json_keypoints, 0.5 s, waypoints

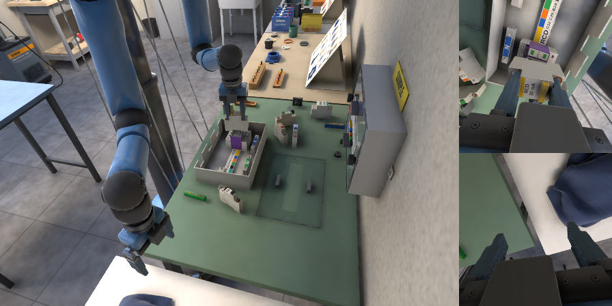R 361 -528 132, 0 0 -100, 0 -100 0, 94. L 311 26 154, 2 0 -100, -96 -29 -1, 44. Base. Camera 719 -727 738, -38 64 -67, 89 45 -8
{"right": {"points": [361.3, -527.9, 251.9, 361.2, -471.0, 131.8, 361.2, -585.0, 131.9]}, "left": {"points": [309.2, 25.6, 273.9, 280.2, 16.2, 153.4, 341.7, 35.0, 154.4]}, "base": [0.0, 0.0, 0.000]}

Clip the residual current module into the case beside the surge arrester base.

{"right": {"points": [361.3, -528.0, 251.7, 361.3, -471.0, 131.7, 361.3, -585.0, 131.7]}, "left": {"points": [322.6, -28.0, 272.1, 297.7, -32.1, 152.0, 348.7, -23.2, 152.3]}, "base": [0.0, 0.1, 0.000]}
